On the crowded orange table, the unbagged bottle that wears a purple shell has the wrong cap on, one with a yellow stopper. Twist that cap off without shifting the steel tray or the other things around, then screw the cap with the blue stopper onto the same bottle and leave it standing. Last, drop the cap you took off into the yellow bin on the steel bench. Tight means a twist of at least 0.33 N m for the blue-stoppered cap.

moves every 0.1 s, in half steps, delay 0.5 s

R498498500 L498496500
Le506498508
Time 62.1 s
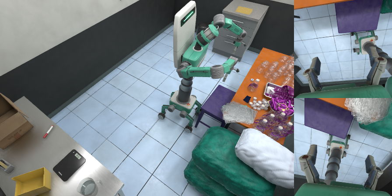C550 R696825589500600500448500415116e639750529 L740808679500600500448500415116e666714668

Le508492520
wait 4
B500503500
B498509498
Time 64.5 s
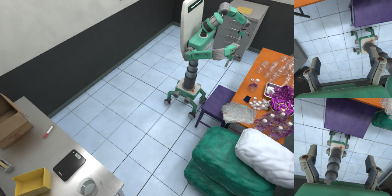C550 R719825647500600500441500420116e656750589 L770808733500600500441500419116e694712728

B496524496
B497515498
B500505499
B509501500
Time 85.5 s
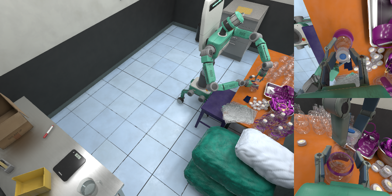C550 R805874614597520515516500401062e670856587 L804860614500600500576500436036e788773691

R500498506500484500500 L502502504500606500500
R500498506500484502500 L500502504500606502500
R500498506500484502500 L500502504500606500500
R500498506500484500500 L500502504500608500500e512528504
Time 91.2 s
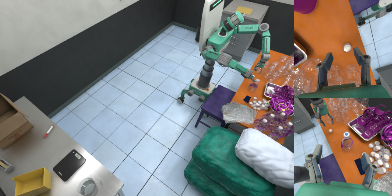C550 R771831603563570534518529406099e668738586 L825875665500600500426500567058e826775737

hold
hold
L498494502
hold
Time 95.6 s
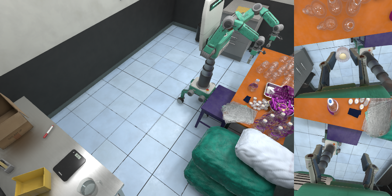C550 R755792617499600500438500421099e682710653 L852812715499600499451499413037e812740788

hold
hold
hold
hold
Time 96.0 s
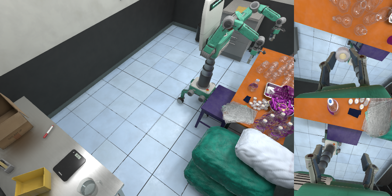C550 R755792617499600500438500421099e682710653 L861803730499600499491499400037e808739796

R496498498 L496496498
R494498496 L494496496
hold
hold
hold
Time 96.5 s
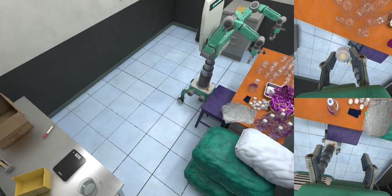C550 R755792617499600500438500421099e682710653 L862802731500600500494500400037e807738796

hold
B497499500
B491496500
B483493500
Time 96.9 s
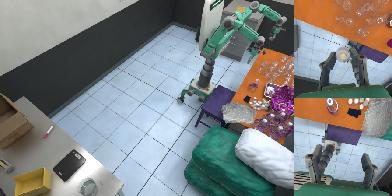C550 R754792616499600500438500421099e682710652 L862802731500600500494500400037e807738796

B475490500
B468488500
B462486501
B457483501
B452481500
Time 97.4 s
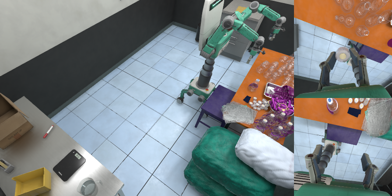C550 R753792617499600500438499421099e681710653 L860803732499600500494500400037e806738797

B446480500
B442478501
B439476501
B436475501
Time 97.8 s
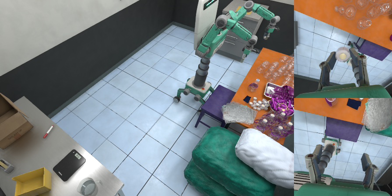C550 R737792622499600500438500421099e667710657 L844802737500600500494500400037e792738801

B434475501
B434475501
B434474501
B434474500
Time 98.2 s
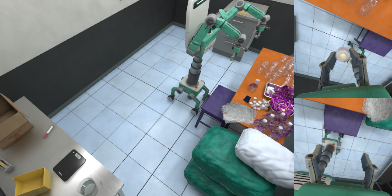C550 R713792630499600500438500421099e644710664 L820802745500600500494500400037e769738808

B435475500
B437476501
B441477501
B445479501
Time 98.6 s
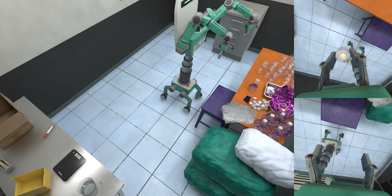C550 R684792639499600500439500421099e615710673 L790802754500600500495500400037e740738817

B450481500
B454483500
B460485501
B467487501
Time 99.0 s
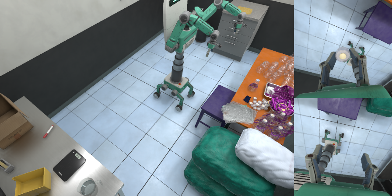C550 R655792648500600500439500421099e586710682 L761802763500600500495500400037e710738826

B473489500
B480492500
B487495500
hold
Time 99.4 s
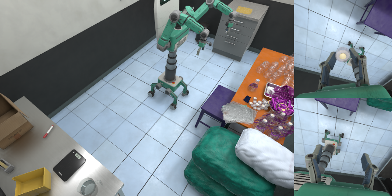C550 R633792654499600500439500421099e564710689 L740802770500600500495500400037e687738834

B500499499
B504498496
B507496493
L494494496500500500500 B511493490
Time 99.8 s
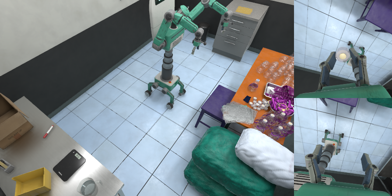C550 R622792658500600500439500421099e551710693 L728802773500600500495500400037e675738838

B513491488
B515489485
B518488482
B521486479
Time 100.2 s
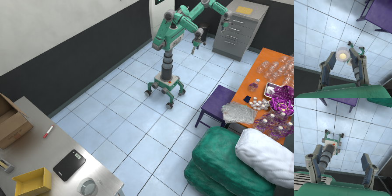C550 R622792657499600500438499421099e550710693 L729803772500600500494500400037e674738837

B524484476
B526482473
B529481470
B532479468
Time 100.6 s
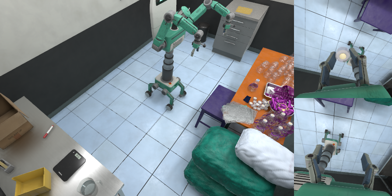C550 R620792647499600500435500424099e549710687 L731802758500600500490500400037e679738826

B534477466
B536475463
B538473460
B541471458
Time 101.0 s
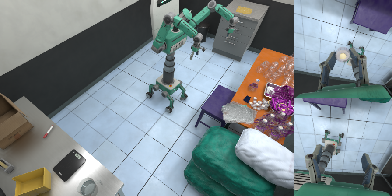C550 R614792628499600500429500430099e547710673 L735802728500600500482500402037e690738799

B543470456
B545468454
B546467452
B548466450
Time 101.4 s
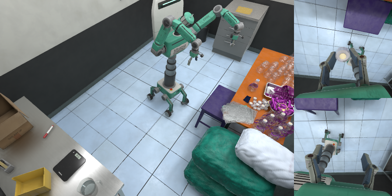C550 R607792608499600500422499437099e545710661 L737802696500600500472500404037e697738776

B550464448
B552462446
B554462445
B555461444
